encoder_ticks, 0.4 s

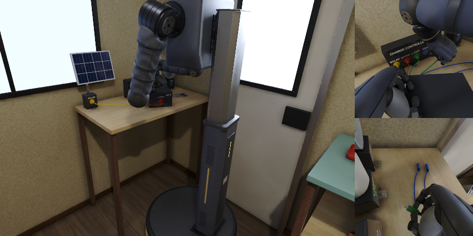R joints 27 18 -22 75 3 -110 157, 529 -335 845, 35 -5 -94, -75 -62 -24, 0, tips 17 37 105, 19 57 108, 7 45 62, -10 43 56, -22 42 51. L joints 19 0 -53 93 8 -60 48, 442 -158 895, -11 -42 -90, -96 28 -1, 8, tips 19 -30 105, 18 -63 106, 6 -43 73, -10 -40 65, -21 -39 59. Torso joints 815. Base. Camera -479 874 1319, 52 -75 -40, -81 -58 3
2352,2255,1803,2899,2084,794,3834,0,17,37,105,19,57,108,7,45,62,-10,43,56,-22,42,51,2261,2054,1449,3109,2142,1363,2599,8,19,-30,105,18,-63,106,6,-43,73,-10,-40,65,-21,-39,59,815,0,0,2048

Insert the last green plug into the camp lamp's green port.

2352,2266,1813,2892,2087,802,3826,0,20,62,87,25,31,86,7,45,62,-11,42,56,-22,42,51,2258,2056,1449,3103,2140,1366,2598,10,17,-27,107,17,-66,108,6,-43,73,-10,-40,65,-21,-39,59,815,0,0,2048
